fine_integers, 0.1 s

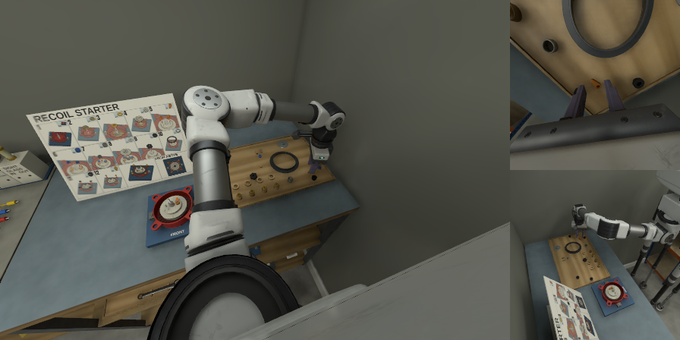R 613 -383 45, 1 0 -100, 91 -41 1, 34. Base. Camera 243 -25 570, 61 -21 -76, -32 -95 0
61257,-38271,4459,26300,17072,82,3400,0,0,0

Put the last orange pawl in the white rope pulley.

61216,-38370,4427,27786,14590,141,3900,-24,26,0
